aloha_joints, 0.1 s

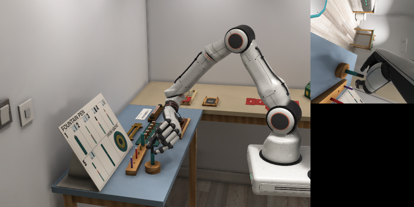R joints 24 27 111 -90 -96 0, 585 31 106, 64 54 -55, -64 76 0, 21, tips 21 37 176, 22 96 178, 9 62 106, -14 57 94, -30 55 84. Torso joints 467. Base. Camera 358 1523 863, 13 -93 -35, -99 -13 -3
[0.417, 0.479, 1.944, -1.565, -1.680, 0.006, 0.16, 0.021, 0.037, 0.176, 0.022, 0.096, 0.178, 0.009, 0.062, 0.106, -0.014, 0.057, 0.094, -0.030, 0.055, 0.084, 0.467, 0.000, 0.000, 0.000]

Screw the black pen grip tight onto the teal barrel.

[0.426, 0.531, 1.897, -1.548, -1.761, -0.027, 0.16, 0.021, 0.037, 0.176, 0.022, 0.096, 0.178, 0.009, 0.062, 0.105, -0.014, 0.056, 0.093, -0.029, 0.055, 0.085, 0.467, 0.000, 0.000, 0.000]
